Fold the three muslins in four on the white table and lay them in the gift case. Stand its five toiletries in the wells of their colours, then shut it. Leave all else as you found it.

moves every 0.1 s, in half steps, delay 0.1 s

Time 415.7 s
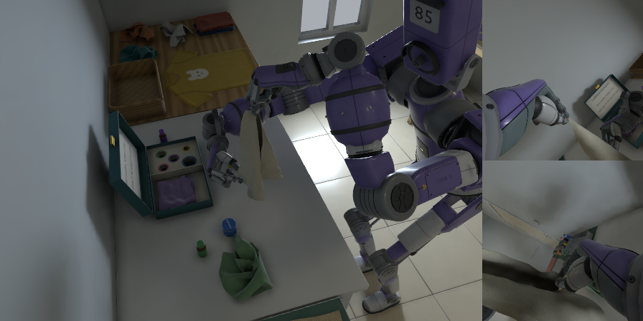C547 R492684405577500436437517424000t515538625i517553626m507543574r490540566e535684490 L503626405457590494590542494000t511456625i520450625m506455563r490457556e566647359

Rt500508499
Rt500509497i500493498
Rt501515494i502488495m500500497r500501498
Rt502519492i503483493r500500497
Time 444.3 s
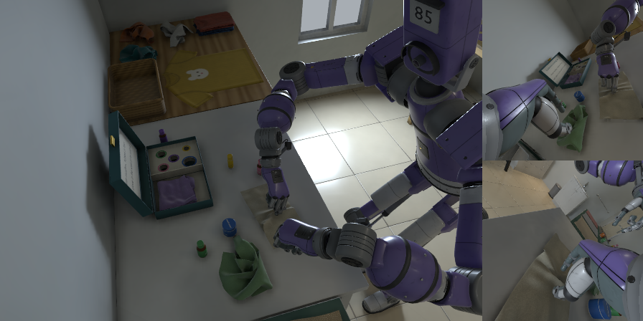C547 R516737421477597487540498408025t515520624i516575625m506544574r490540566e540682516 L521701364479597515579526445014t515473624i515433625m506456574r490460566e614691329

hold
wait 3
R500504500
R500510500
R500514500
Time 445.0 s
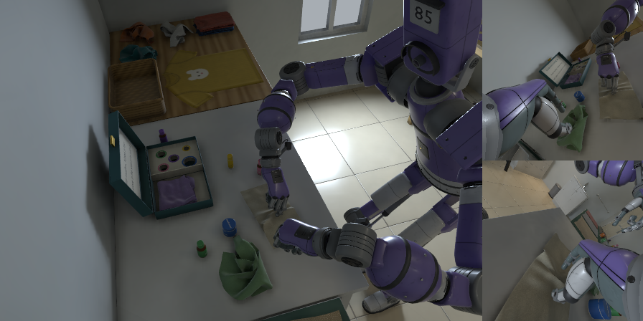C547 R516737421477596487540498409029t515517624i515577625m506544574r490540566e540682516 L521701364479597515579526445014t515473624i515433625m506456574r490460566e614691329

R500514500
R500514500
R500512500e499498497
hold
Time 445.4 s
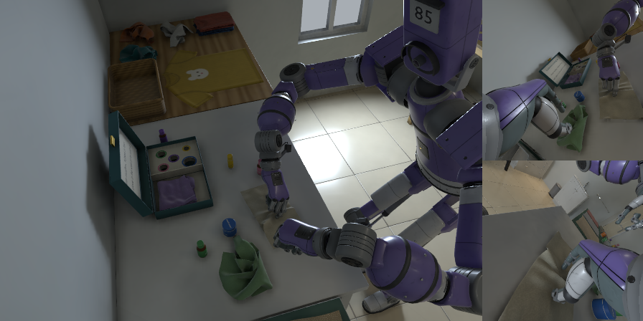C547 R516740421477597488540498408029t515517624i515577625m506544574r490540566e540684516 L521701364479597515579526445014t515473624i515433625m506456574r490460566e614691329

R498506499t500500501
hold
hold
Rt500502500i499498500
Rt500505500i499492500
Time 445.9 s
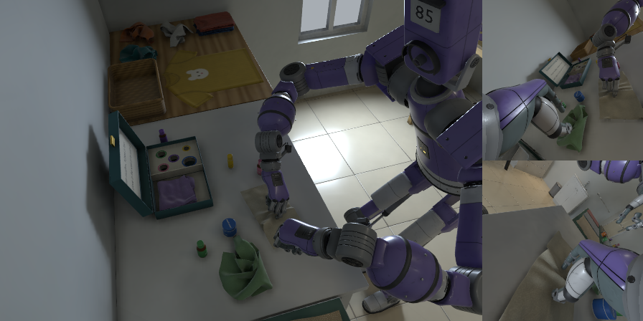C547 R516740420477596488540498408029t515517624i515577625m506544574r490540566e540683515 L521701364479597515579526445014t515473624i515433625m506456574r490460566e615691329

Ri500490500
Ri500495500
Rt501505500i500496500
Rt501505500
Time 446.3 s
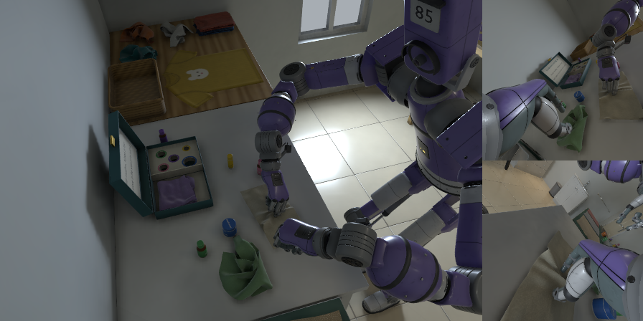C547 R515740421476596488540498408023t514519625i515569625m506544574r490540566e540683515 L521701364479597515579526445014t515473624i515433625m506456574r490460566e615691329

Rt501506500
Rt501506500
Rt501503500i500499500
Rt502507499i501494499m500500499r500501499
Rt502512498i501490498m500500497r500500497
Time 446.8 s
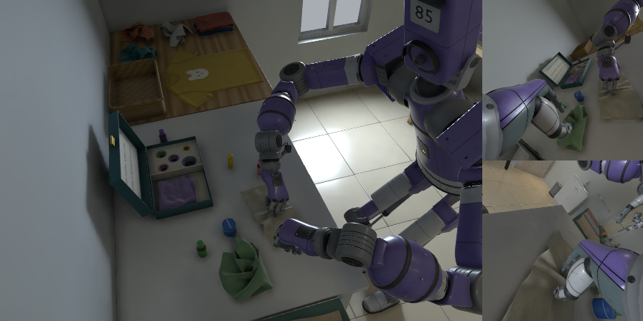C547 R515740421476596488540498408019t513521625i515567625m506544574r490540566e540683515 L521701364479597515579526445014t515473624i515433625m506456574r490460566e615691329

Rt502513497i501490497
R503506499t503510498m500500497r500500497
Rt502503499i500499500m500500497r500500497
Rt502498501i500503502m500500497r500500497
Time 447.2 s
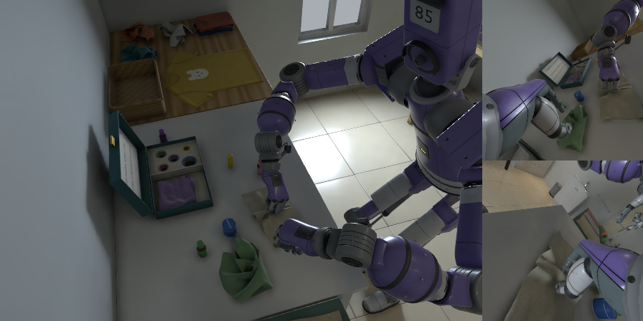C547 R515741420477596488540498408003t514532622i516556623m507544571r490540563e540683515 L521701364479597515579526445014t515473624i515433625m506456574r490460566e615691329

Ri499503502m500500497r500501498
hold
Rt501498501m499500500r500501501
Rm500500502r500500502
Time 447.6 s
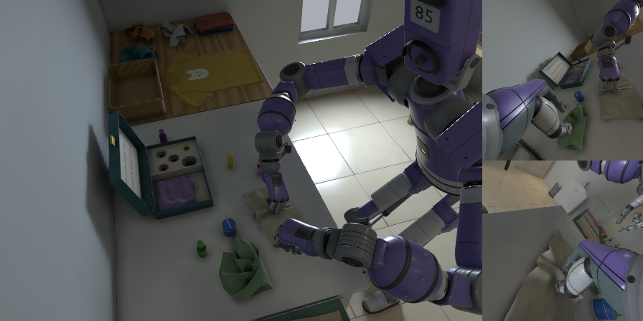C547 R516741420477596487540498408004t514532623i516557624m506544568r490541560e540683515 L521701364479597515579526445014t515473624i515433625m506456574r490460566e615691329

Rt501498501m500500503r500500503
hold
Rt501499501i500501501m500500502r500500502
Rt502504499i501496499
Rt502510498i502490497m500500498r500500498
Rt502513496i502487495m500500497
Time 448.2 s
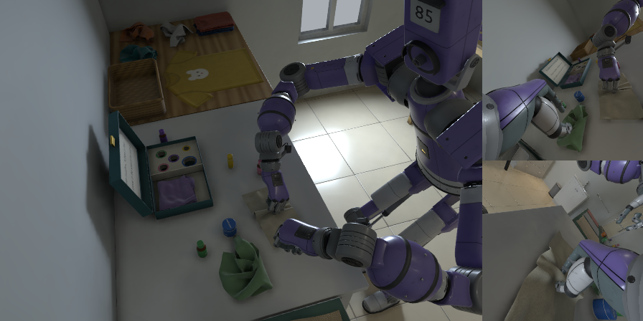C547 R516741420477596487540498408001t514534623i517556624m507544571r490541563e540683515 L521701364479597515579526445014t515473624i515433625m506456574r490460566e615691329

Rm500500497r500500497
Rt502510497m500500497r500500497
Rm500500497
Rt502510497m500500497r500501497
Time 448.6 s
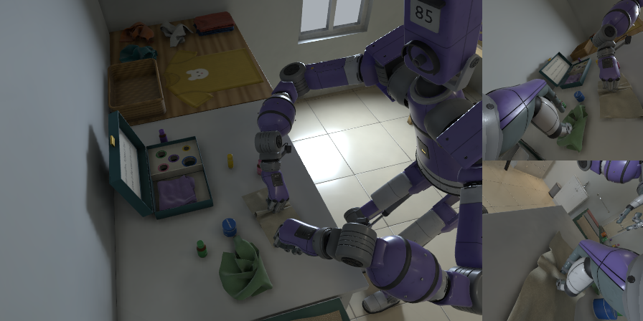C547 R516741420477596487540498408000t514536623i517553623m507544567r490541559e540683515 L521701364479597515579526445014t515473624i515433625m506456574r490460566e615691329

Rm500500497
Ri501492497r500501498
Rm500501498r500501499
hold
Rt503510497i502491497
hold
Rt503511497
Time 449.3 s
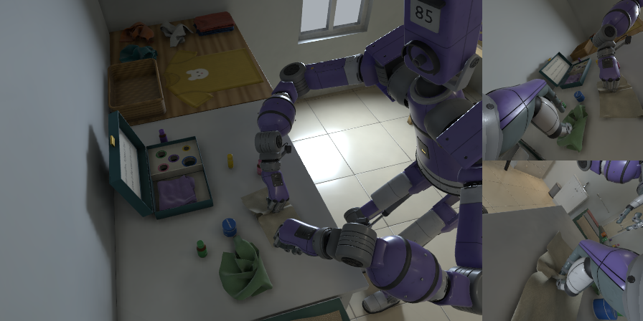C547 R516741420477596487540498408000t514537623i518551623m507545563r490543556e540683515 L521701364479597515579526445014t515473624i515433625m506456574r490460566e615691329

Ri501491497
hold
Rt502512496i501490496
R499500502
R498494503
R498486503
R499482502t502508498i501494498
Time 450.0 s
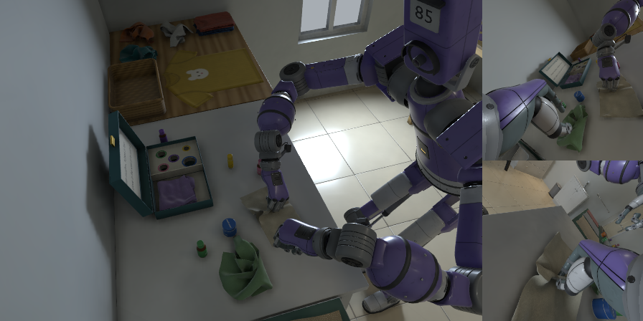C547 R515740421477597488540498408000t514537623i517551624m507545563r490543556e540683516 L521701364479597515579526445014t515473624i515433625m506456574r490460566e615691329

R500480500t502504499i500498499
R500478500m500500501
R500476500i500497499
R500472500r500500501
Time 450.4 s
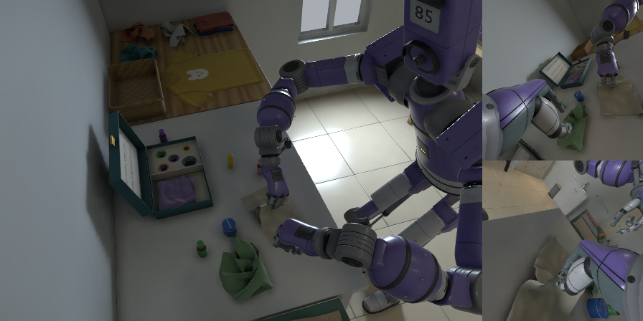C547 R515735421477596488540498408000t514537623i517552624m507545563r490543556e540681516 L521701364479597515579526445014t515473624i515433625m506456574r490460566e615691329

R500470500
R500470500m500499501
R500480500
hold
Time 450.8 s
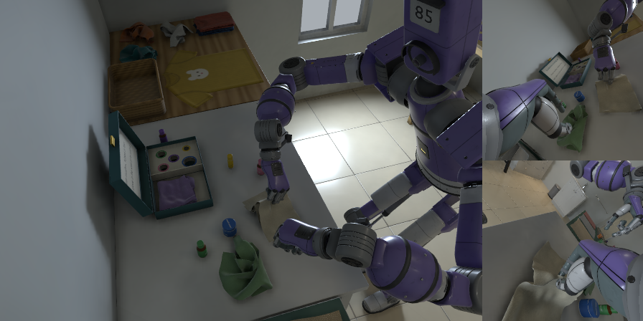C547 R515729421477596487540498408000t514536623i517551624m507544564r490543557e539678517 L521701364479597515579526445014t515473624i515433625m506456574r490460566e615691329

hold
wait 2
R500488500
R500474500
R497468501
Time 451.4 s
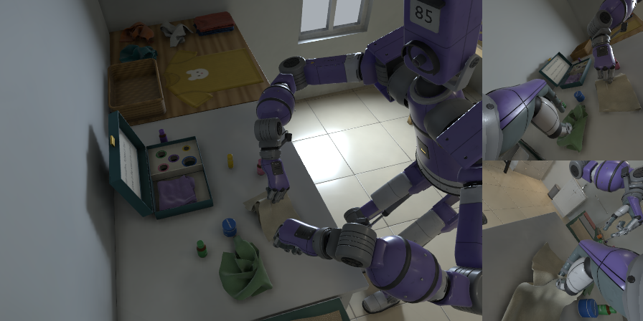C547 R515728421477597487540498409000t514536623i517551624m507544564r490543557e539678517 L521701364479597515579526445014t515473624i515433625m506456574r490460566e615691329

R497470501
R499470502503500499500
R499470502e494478501
R499470502
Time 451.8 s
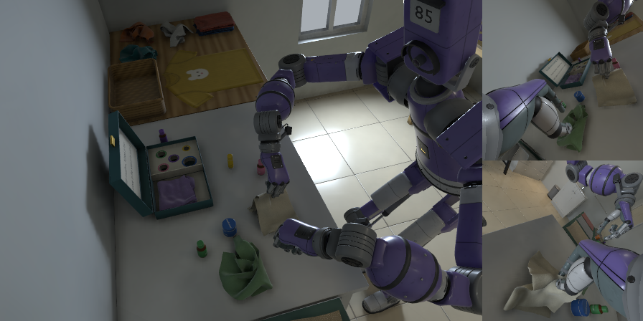C547 R515721421477597488540498408000t514536623i517551624m507544564r490543557e538675517 L521701364479597515579526445014t515473624i515433625m506456574r490460566e615691329

R499470502
R499470502502500501500
R497470501
R497470501
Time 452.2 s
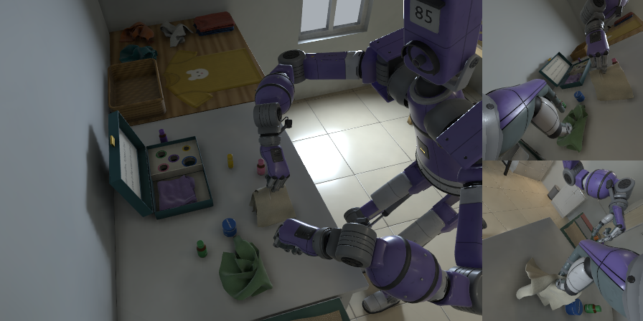C547 R515714422477597489540499409000t514536623i517551624m507544564r490543557e537671517 L521701364479597515579526445014t515473624i515433625m506456574r490460566e614691329

R499472502
R499484502
R500494500
hold
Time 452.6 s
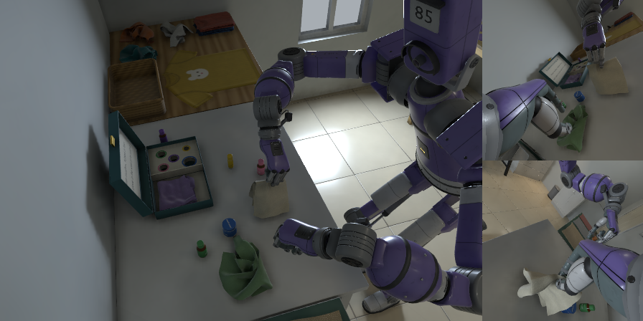C547 R514709422476597489540500409000t514536623i517551624m507544564r490543557e537669517 L521701364479597515579526445014t515473624i515433625m506456574r490460566e614691329

hold
hold
hold
hold
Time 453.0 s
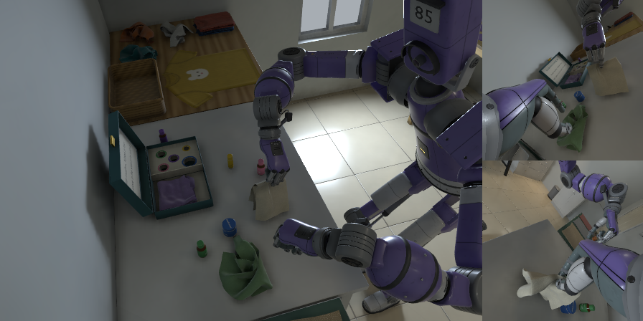C547 R515709422476597489540500409000t514536623i517551624m507544564r490543557e537669517 L521701364479597515579526445014t515473624i515433625m506456574r490460566e614691329

hold
hold
hold
hold
